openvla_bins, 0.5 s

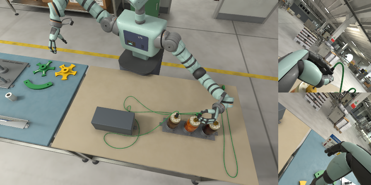R -484 -280 888, -1 54 84, -43 75 -50, 81, tips 13 -10 103, 18 89 104, 3 90 105. L 324 124 764, -100 -1 -3, 0 -84 54, 11, tips 13 -27 104, 17 -51 105, 3 -51 105. Base. Camera 916, 1 -54 -84

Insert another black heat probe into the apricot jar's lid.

128 128 128 128 128 128 255 128 128 128 128 128 128 128 128 128 128 132 133 128 128 128 0 128 128 128 128 128 128 128 128 128 128 128 128
